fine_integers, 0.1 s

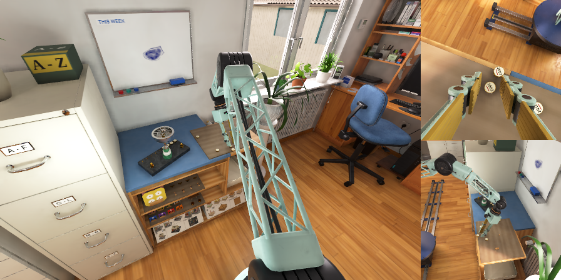R 783 -470 55, -45 -6 -89, -13 99 0, 38. Base. Camera 53 164 817, 67 -42 -62, -54 -84 0
78312,-46966,5525,1793,-26645,412,3770,0,0,0

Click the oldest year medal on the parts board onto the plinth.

78227,-46913,4325,1792,-26646,415,3768,1,-3,0
